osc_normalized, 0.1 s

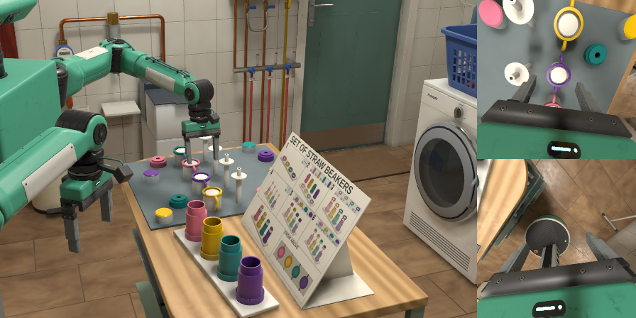R 362 -268 270, 0 0 -100, -21 -98 0, 110. L 471 427 120, 7 -12 -99, -90 -44 -1, 76. Base. Camera 736 -1224 873, -8 91 -41, 99 10 2

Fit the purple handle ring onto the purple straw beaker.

[0.000, 0.000, 0.000, 0.000, 0.000, 0.000, -1.00, -0.007, 0.001, -0.031, 0.000, 0.000, 0.000, -0.37, 0.000, 0.000, 0.000]
